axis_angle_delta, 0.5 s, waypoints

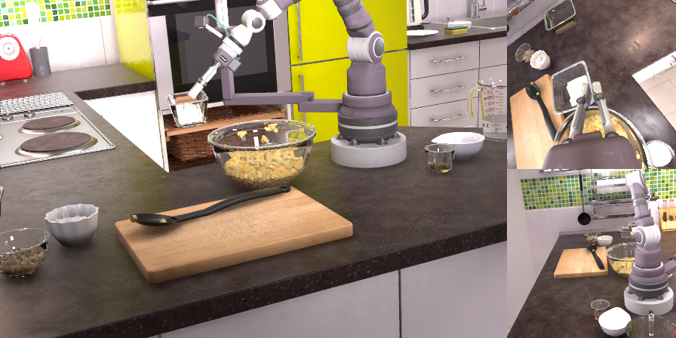R 235 -307 202, 42 -59 -70, -86 -49 -10, 5. Camera 1561 387 480, -88 -38 -29, -38 92 -7

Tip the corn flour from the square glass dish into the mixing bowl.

position: -4.2 5.0 0.2; rotation: -0.01 1.00 -0.05 16.8; gripper: 0.0
